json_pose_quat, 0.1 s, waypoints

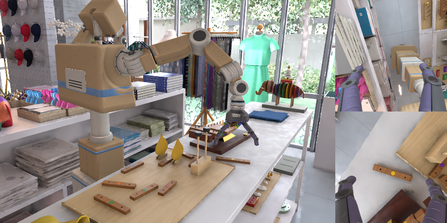R 220 -685 81, -10 -9 -99, -69 72 0, 126, tips 0 -86 139, 0 86 139. L 332 239 255, 0 0 -100, 0 -100 0, 126, tips 0 75 146, 0 -74 147. Base. Camera -756 -1220 498, 70 67 -25, 69 -72 1
{"right": {"position": [0.220, -0.685, 0.081], "rotation": [0.065, 0.372, -0.926, 0.024], "gripper": 0.126, "thumb": [0.000, -0.086, 0.139], "index": [0.000, 0.086, 0.139]}, "left": {"position": [0.332, 0.239, 0.255], "rotation": [0.000, -1.000, -0.001, 0.001], "gripper": 0.126, "thumb": [0.000, 0.075, 0.146], "index": [0.000, -0.074, 0.147]}, "base": [0.000, 0.000, 0.000]}

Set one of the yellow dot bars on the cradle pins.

{"right": {"position": [0.219, -0.680, 0.074], "rotation": [0.079, 0.301, -0.950, 0.022]}, "left": {"position": [0.332, 0.240, 0.255], "rotation": [0.000, -1.000, -0.001, 0.000]}, "base": [0.001, 0.000, 0.000]}
